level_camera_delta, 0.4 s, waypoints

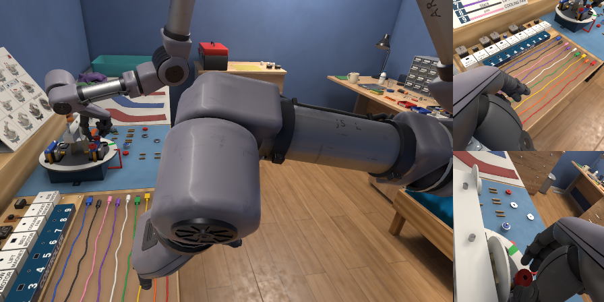R -433 423 887, -8 100 2, 53 3 85, 28, tips 15 25 124, 22 68 125, 5 67 125, -11 40 64, -27 38 58. L -31 300 288, 38 81 45, 93 -32 -19, 96, tips 15 12 123, 26 -105 124, 5 -106 125, -16 -106 122, -40 -102 103. Base. Camera 568, 2 46 89, 100 -5 0

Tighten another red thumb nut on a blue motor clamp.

R501500500510406501498t500503500i500499500m500498500r500500501l500500502 L500500500500499500500 B500500500
